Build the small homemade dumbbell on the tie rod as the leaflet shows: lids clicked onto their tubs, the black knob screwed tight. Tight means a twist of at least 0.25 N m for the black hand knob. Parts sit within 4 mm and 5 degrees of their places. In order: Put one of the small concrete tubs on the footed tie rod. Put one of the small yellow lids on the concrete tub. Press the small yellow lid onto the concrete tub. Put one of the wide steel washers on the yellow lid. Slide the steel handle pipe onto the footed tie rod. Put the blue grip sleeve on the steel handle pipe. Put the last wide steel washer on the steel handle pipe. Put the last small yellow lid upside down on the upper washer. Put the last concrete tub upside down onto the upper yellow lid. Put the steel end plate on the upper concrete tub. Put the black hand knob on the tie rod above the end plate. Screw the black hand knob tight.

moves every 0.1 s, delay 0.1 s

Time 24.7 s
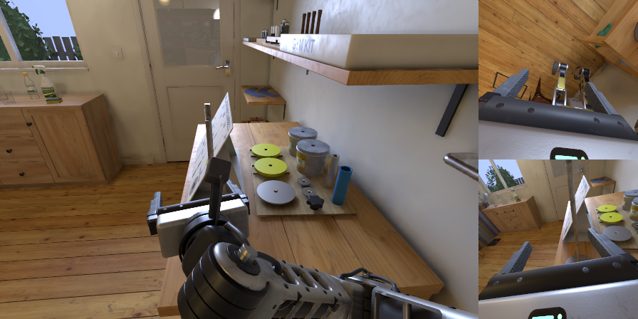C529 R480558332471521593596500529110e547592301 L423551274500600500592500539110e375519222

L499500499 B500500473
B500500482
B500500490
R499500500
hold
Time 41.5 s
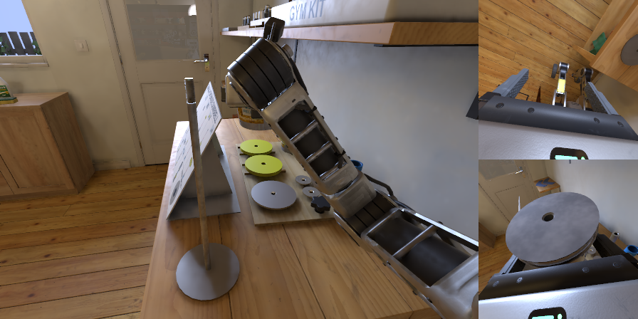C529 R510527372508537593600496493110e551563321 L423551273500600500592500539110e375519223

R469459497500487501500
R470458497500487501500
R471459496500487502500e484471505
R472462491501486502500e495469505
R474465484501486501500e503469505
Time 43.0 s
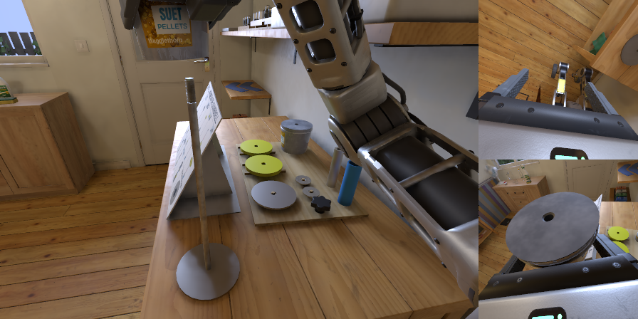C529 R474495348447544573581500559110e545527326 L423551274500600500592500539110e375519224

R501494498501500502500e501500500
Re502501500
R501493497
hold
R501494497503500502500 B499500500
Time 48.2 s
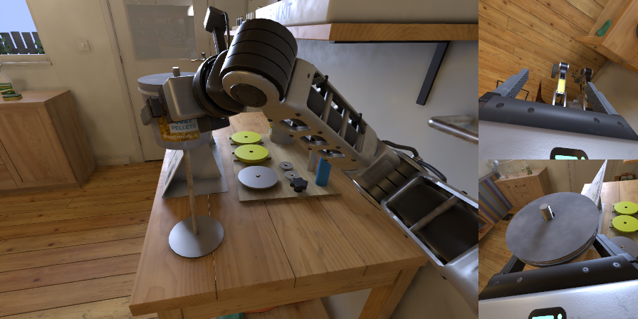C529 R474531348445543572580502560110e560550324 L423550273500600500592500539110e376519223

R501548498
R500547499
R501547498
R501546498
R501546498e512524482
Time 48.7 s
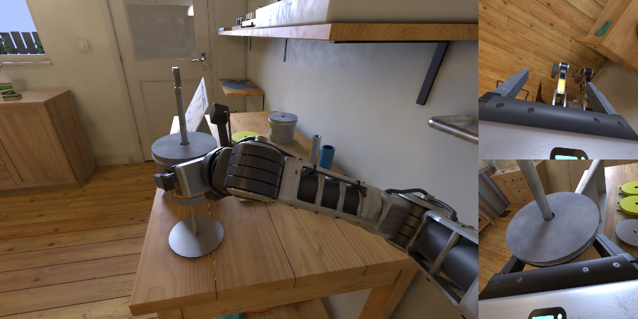C529 R474561348445543572580503559110e569566316 L423550274500600500592500539110e376519224

R500543499e510522482
R501538498e508518484
R501527499
R501516498
R501507499
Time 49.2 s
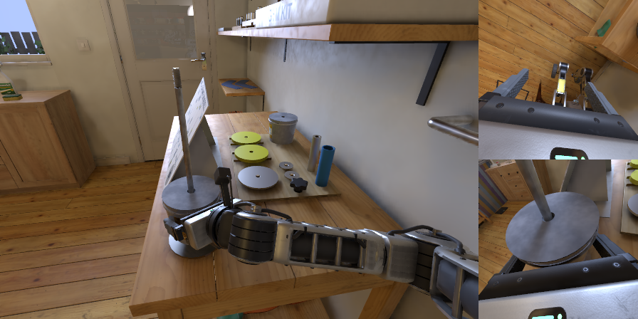C529 R474586347445543572580503559110e575577308 L423551273500600500592500539110e375519223

R500508500500500500510
R500504500
hold
R500507499
R500512500
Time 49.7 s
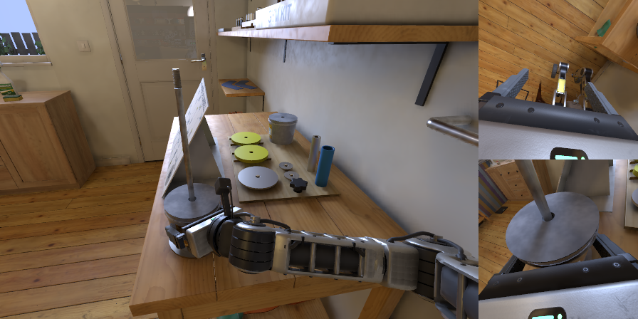C529 R474590348445543572580503560110e575578307 L423551274500600500592500539110e375519224

R501516500
R501520499
R501521499
hold
hold
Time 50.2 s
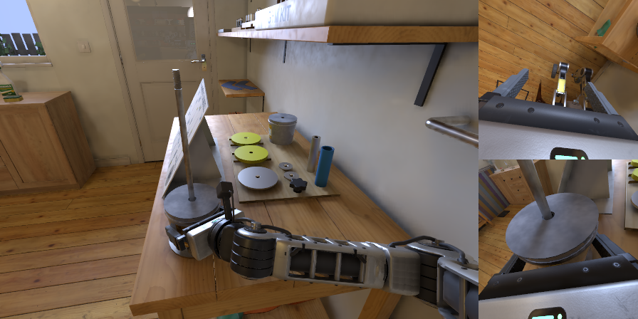C529 R473590349444538573580503560110e575579306 L423551274500600501592500539110e375519224

R501523499
R501525499
R501526499
R501527499
R500509500
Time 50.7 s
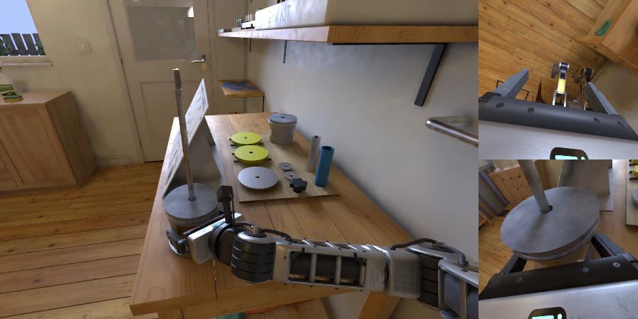C529 R474595348445541573580503560110e576580305 L423551274500600500592500539110e375519224

hold
hold
hold
hold
hold
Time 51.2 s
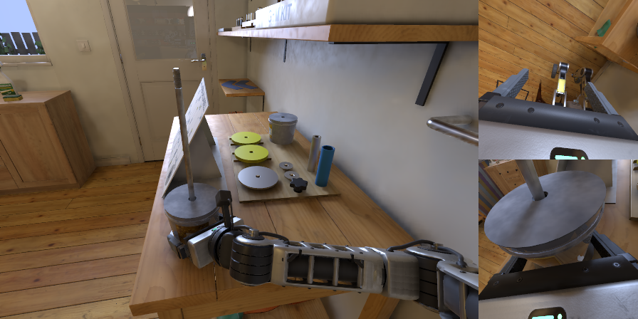C529 R474597348445543572580503560110e576580305 L423551274500600500592500539110e375519224

R501502500
R501503501
R500503501
hold
hold
hold
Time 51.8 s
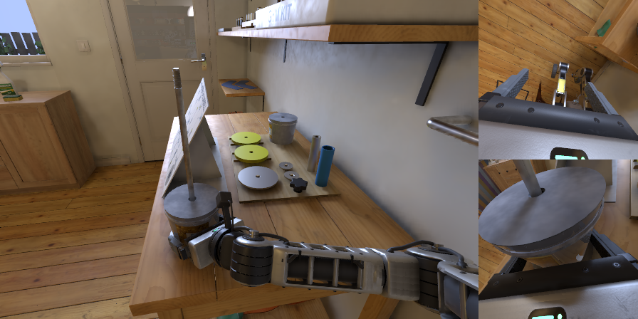C529 R474598348445543572580503560110e576580304 L423551274500600500592500539110e375519224

R507499491
R514498481
R519493475
R519487474500501500500
R515478479499503503500
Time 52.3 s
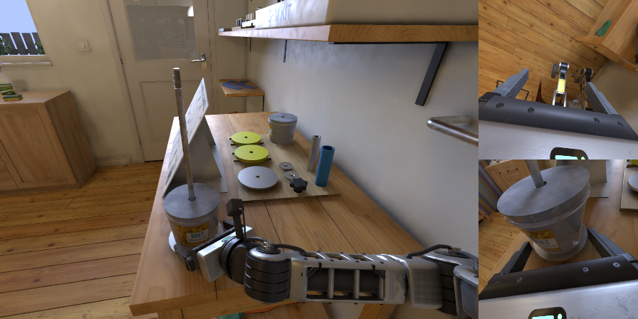C529 R480595340445543572580503559110e581580302 L423551274500600500592500539110e375519224

R509471484497507507493
R503471487493514515500
R500474489490521523494
R502476497489525529500
R505477508490525531493
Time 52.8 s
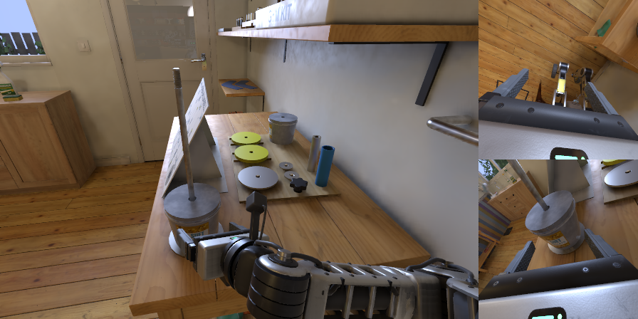C529 R483581332453538580588532537097e578584300 L423551274500600500592500539110e375519224

R511480525493522528500
R517484539495517524493
R523489546498511518500
R525492548500506511500
R524494548501503507500
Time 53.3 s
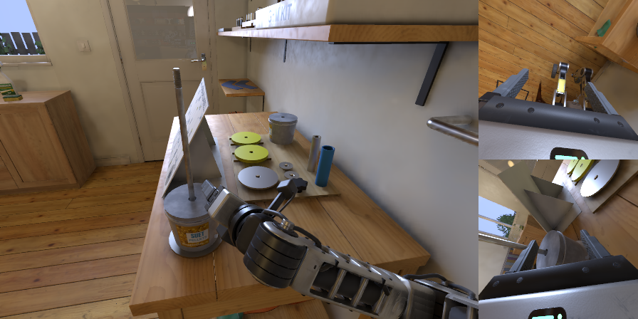C529 R492573350465528589571570505083e574590296 L423551274500600500592500539110e375519224

R522495548501501505494
R518496551500501505500
R515497554499502506500
R512500556498503508500
R511503558496504509495
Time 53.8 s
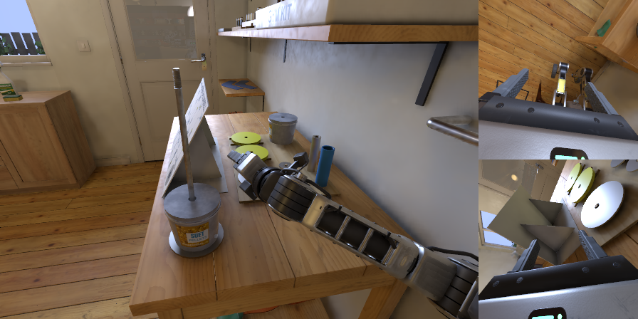C529 R502571377466525591563578502077e583581299 L423551274500600500592500539110e375519224

R510505557493505511500
R509507556491506512500e477497516
R509509554490507514500
R508511553489508515500
R508511552488509514500
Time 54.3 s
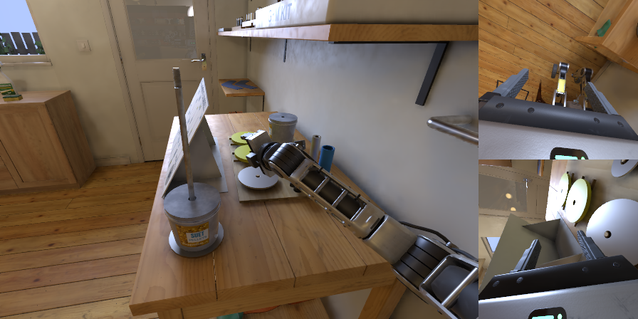C529 R508574408470531590542589484072e574579307 L423550274500600500592500539110e375519224

R508511552488509514500
R507510548490509513500
R506509542491508512500
R503506530494506508500
R501503519496504505500
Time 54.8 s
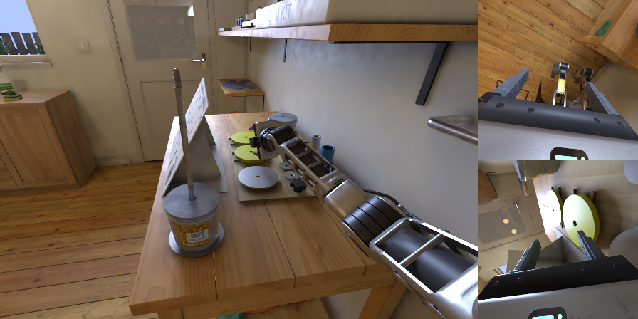C529 R513579434475541588515591462072e556568318 L423550274500600500592500539110e375519224

R500502509498502502500
hold
hold
hold
hold
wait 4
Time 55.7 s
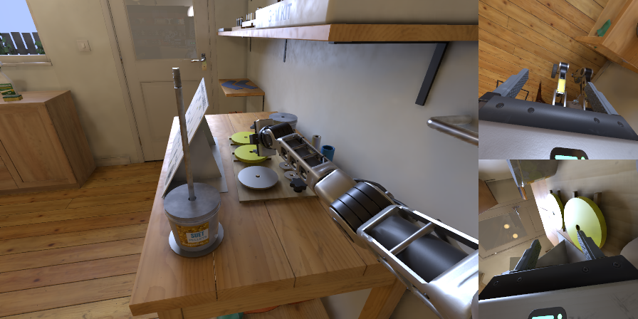C529 R513580437476542587511591459072e550563321 L423550274500600500592500539110e375519224

R499499500
hold
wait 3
Re493503499
Re490505498
R499501500e490505498
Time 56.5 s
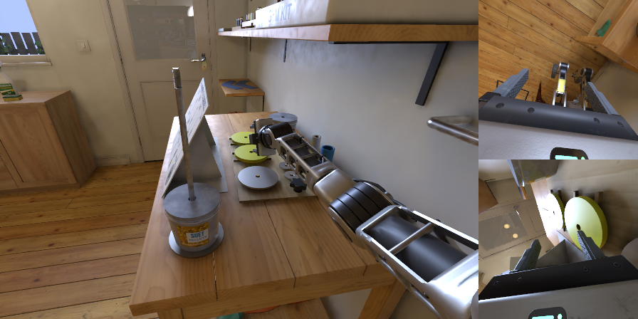C529 R513580437476542587511591459072e549563321 L423551274500600500592500539110e375519224

Re490505498
R499503502
R497508507
R496511510
R497512507
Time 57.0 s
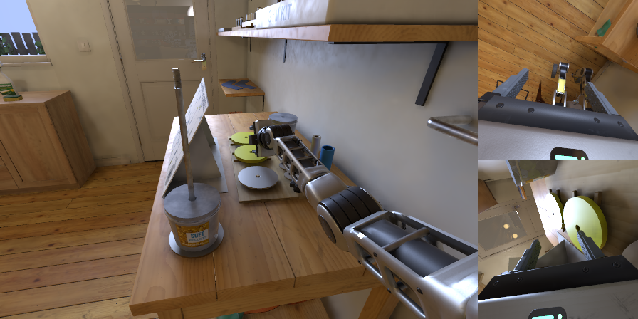C529 R512582439476542587511591459072e544563321 L423551274500600500592500539110e375519224

R500509503
R504505503
R507504505
R508504505499500500500
R507504504
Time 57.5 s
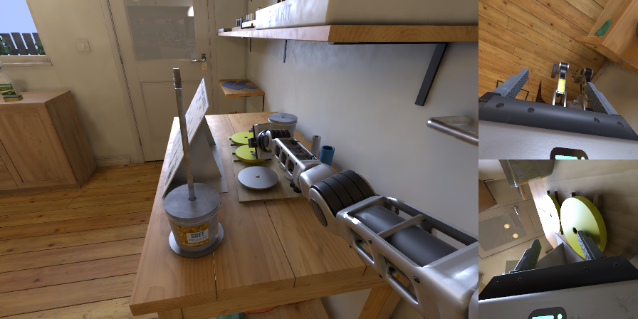C529 R513585442476542588511591460071e541556323 L423551274500600500592500539110e375519224

R507504503e496481503
R507502502e499486502
R506497502e501493501
R505493502e507504499
R503491498e519524495
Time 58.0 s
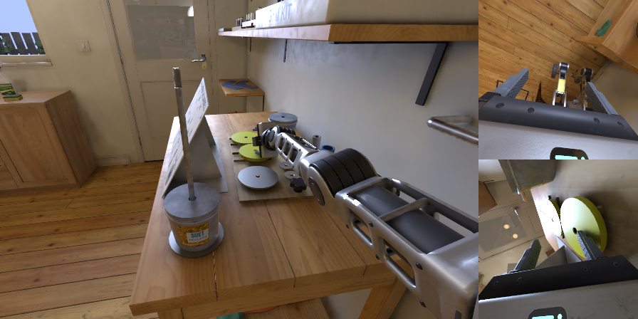C529 R516584443476542587511591459072e539548325 L423550274500600500592500539110e375519224

R501495491e525534493
R502496487e524530491
R504496482e527529489
R506499477
R506504477
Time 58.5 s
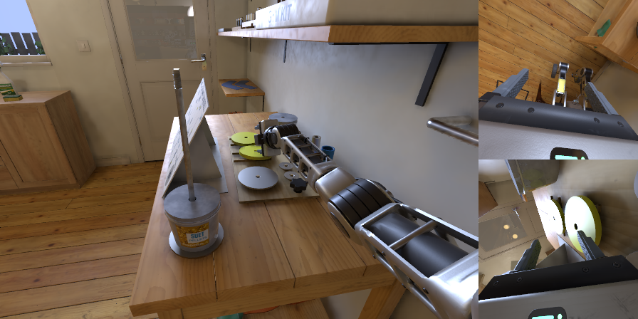C529 R518581438476543587511590459072e551563321 L423551274500600500592500539110e375519224

R505507482
R503510489
R501510495
R500506498
hold
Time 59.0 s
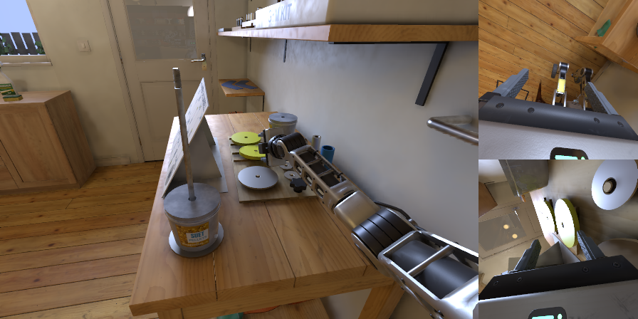C529 R520585430476543587511590459072e560572315 L423551274500600500592500539110e375519224

hold
hold
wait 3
R500505504
R499510507
R497511509
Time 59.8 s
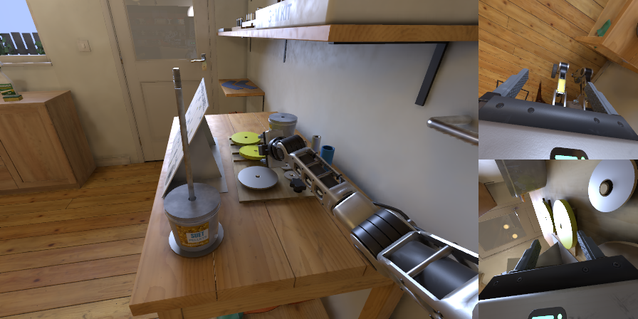C529 R520587431476543587511590459072e559572316 L423551274500600500592500539110e375519224

R497507509
R498505508
R498502507501500500500
R498499504503500500500
R500496501504500501500
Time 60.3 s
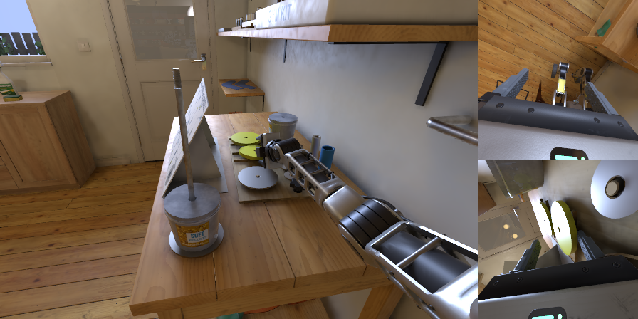C529 R518590435476541588511591460072e554569318 L423551274500600500592500539110e375519224

R501495499505500502500
R501495499506500502500
hold
hold
R500499500
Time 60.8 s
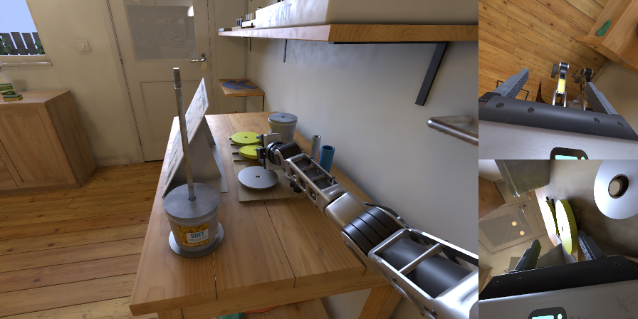C529 R519588434475534590509594467072e555572316 L423551274500600500592500539110e375519224

R500499500500500500460
R500500500500500500460
R500500500500500500460
R500500500500500500468
hold
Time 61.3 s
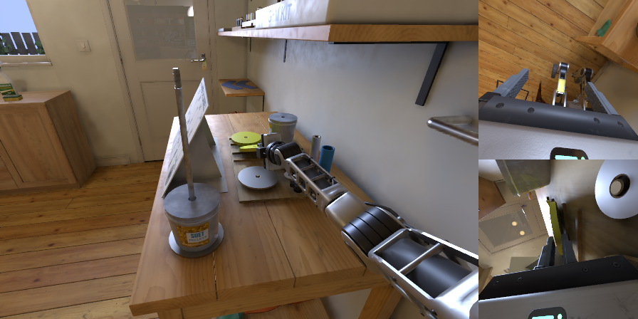C529 R519588434475534590509594467011e555572316 L423551274500600500592500539110e375519224

hold
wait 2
R501491495
R503480488
R504469479501500500500
R503462471503499501500
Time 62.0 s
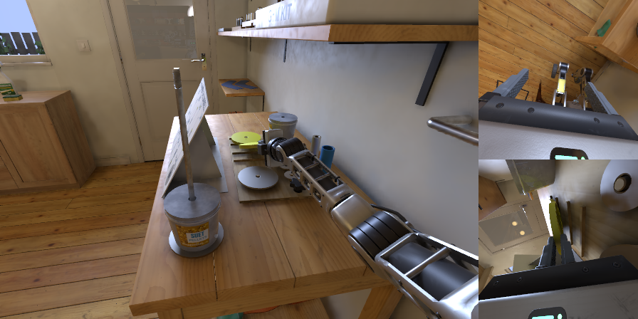C529 R519582431475534591509594467011e558573315 L423551274500600500592500539110e375519224

R500460462505499501500
R497461456507498501500e521517481
R495461453508498502500e518516481
R495461452508498502500
R494461453508498501500
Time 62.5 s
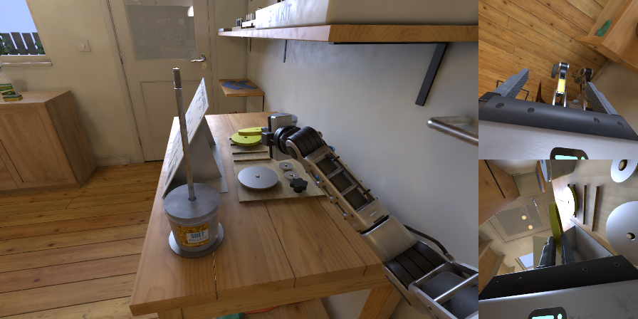C529 R518561409472523593508597478011e570581306 L423551274500600500592500539110e375519224

R493461453508498501500
R491460454508498502500
R490459455508498502500
R487458456507498502500
R484456457507498502500e487498509
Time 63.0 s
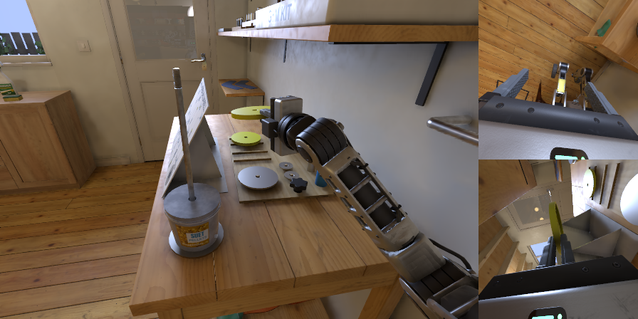C529 R514540383468509594506600492011e576583302 L423551274500600500592500539110e375519224

R481455459507498502500e480495514
R480456460507498501500e476490518
R479455461507497501500
R477456461507497502500
R474462461505498502500
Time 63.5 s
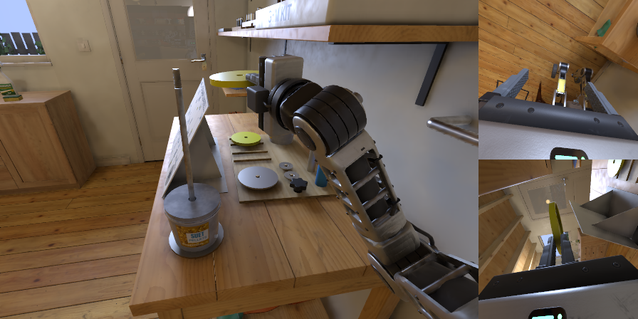C529 R504516361464496593503600505011e566579310 L423551274500600500592500539110e375519224

R472470462
R470481465499500501500
R469490468497500501500
R469497471495500501500
R471499473495501500500
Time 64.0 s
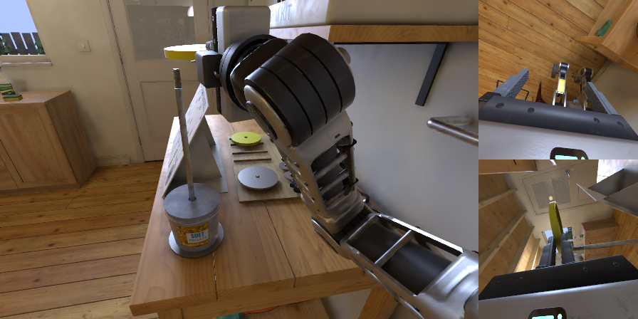C529 R488504342464495593500600505011e543566319 L423551274500600500592500539110e375519224

R478500479496501500500
R485500486
R493500494499500500500
hold
hold
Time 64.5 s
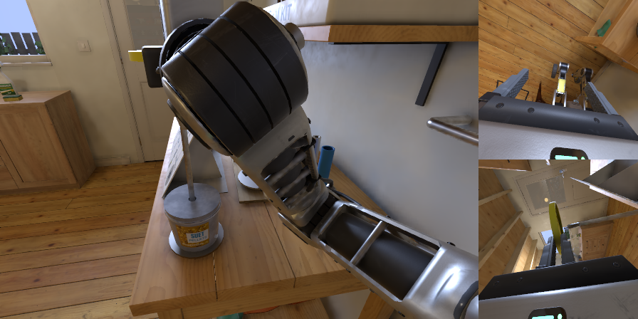C529 R479504334465500594500600500011e528560319 L423551274500600500592500539110e375519224

hold
R500500500
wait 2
R500506501501500501500
R500513501502500502500
R500515501
R500514500501500501500
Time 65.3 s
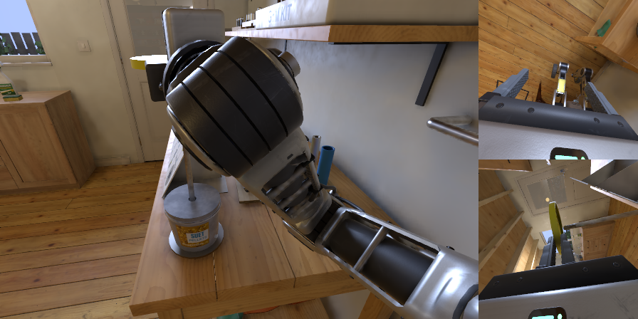C529 R479508335465498594499600502011e530563318 L423551274500600500592500539110e375519224

R500512500
R500513500
R500520500
R500531500
R500542501
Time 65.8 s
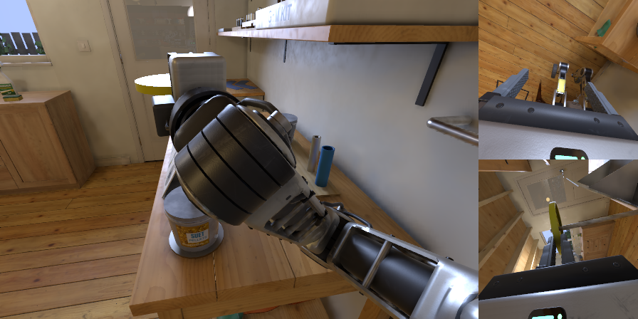C529 R479517335465497594498600502011e535570316 L423551274500600500592500539110e375519224

R500550500
R500554500
R500555500
R500555500
R500554500
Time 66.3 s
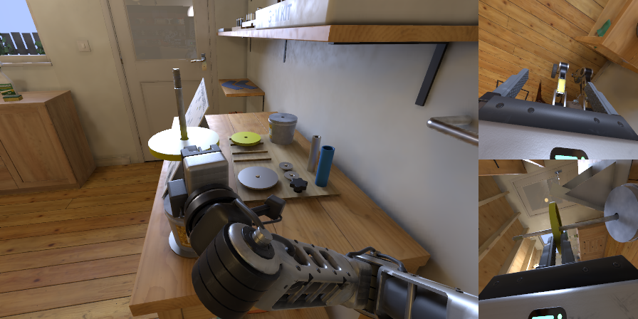C529 R479545335465497594498600503011e552586306 L423551274500600500592500539110e375519224

R500548500
R500540500
R500528500498500499500e511503494
R500517501496500498500
R500510501495500498500
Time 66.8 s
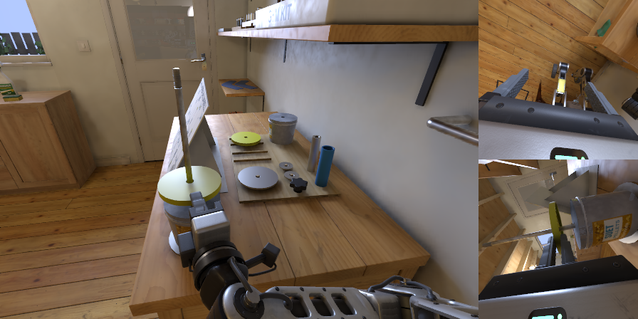C529 R479566335465499594499600501011e564592297 L423551274500600500592500539110e375519224

R500509500494500498500
R500508500494500498500
R500506501496500498510
R500502501498500499507
R500499500
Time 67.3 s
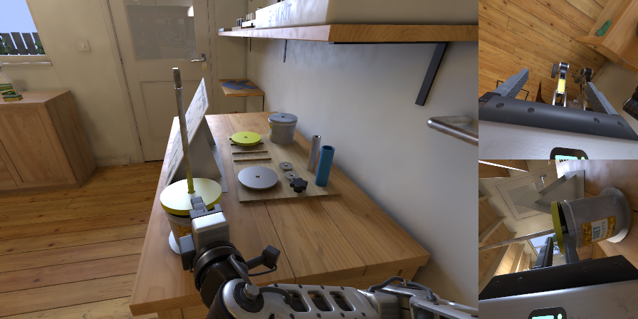C529 R479570335465508593502600492020e564592297 L423551274500600500592500539110e375519224

R502497494
R504497488500500500500
R505499486
R505500488
R503501494
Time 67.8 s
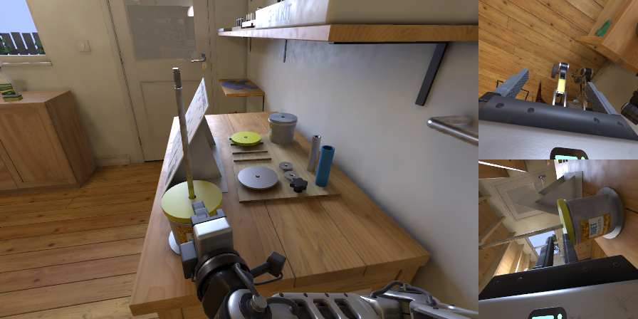C529 R481569330465509593502600491018e564593296 L423551274500600500592500539110e375519224

R501500498
hold
hold
R500496501501500500500
R499492502502500500493
R497492507499500499500
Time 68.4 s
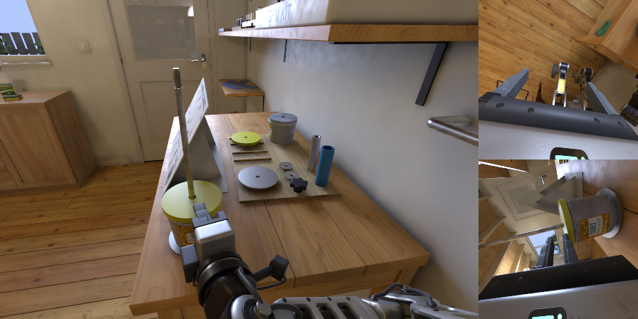C529 R481568330465508593502600492016e564594295 L423551274500600500592500539110e375519224

R495495513496500498497
R492500520492500497500
R491503523489500496494
R491504523489500496500
R492505521490500496500
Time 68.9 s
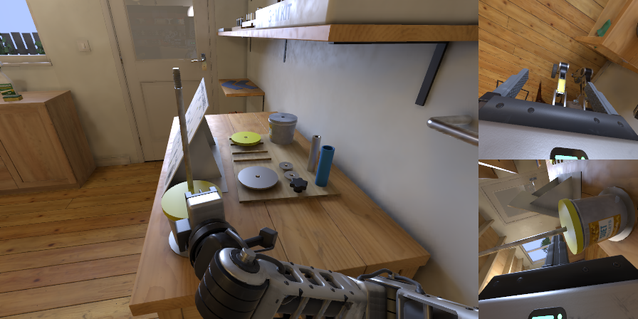C529 R478567339466522591507598480000e559591299 L423551274500600500592500539110e375519224

R495508514493500497500
R498512507496500499500
R499513502e506500499
R500512501e506500499
R500511500e505502497
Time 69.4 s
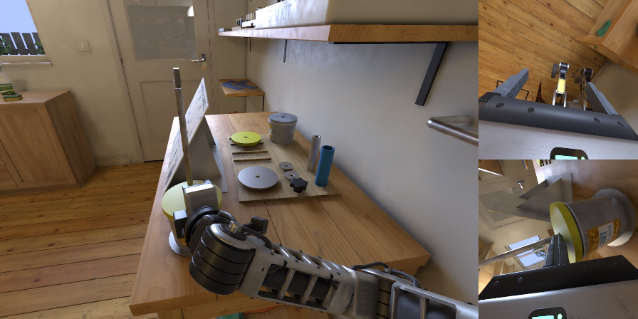C529 R476572344467530589510595472000e557590302 L423551274500600500592500539110e375519224

R500516500
R500520500
R500523500
hold
R500523501494500496500
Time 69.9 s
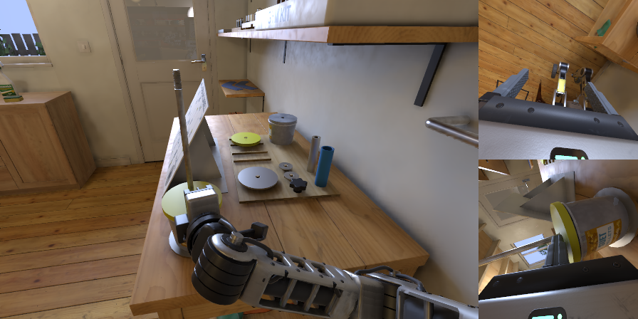C529 R476573345466525591507597476000e559591301 L423551274500600501592500539110e375519225

hold
hold
R500512501
R500501500
R502490495
R505480489
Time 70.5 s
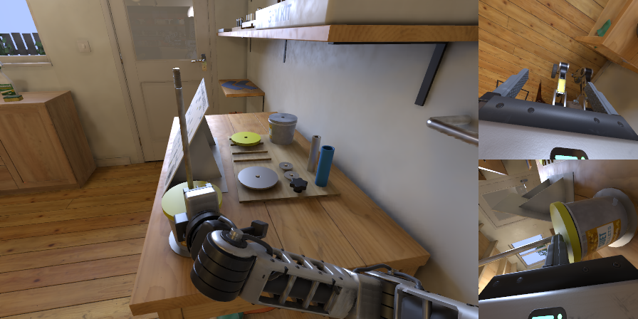C529 R476572344466528590509596473000e558590301 L423551274500600500592500539110e375519224

R509475481499500499500
R513480477500500497500
R517488487501501494500
R519495504501502491510
R521503523502502487500
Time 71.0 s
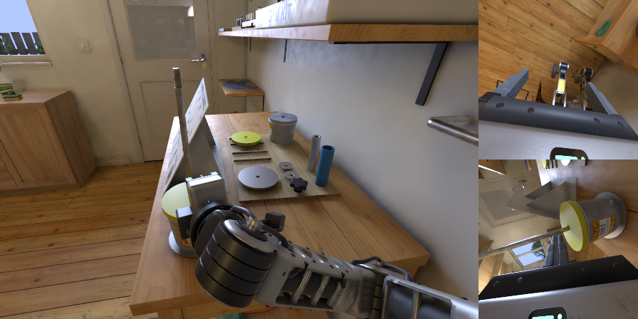C529 R481563336468532589515595472000e554588304 L423550274500600500592500539110e375519224

R522509535502502483513
R524511542501503482500
R525512543501503481506
R526513543500502481500
R527512542499501480506
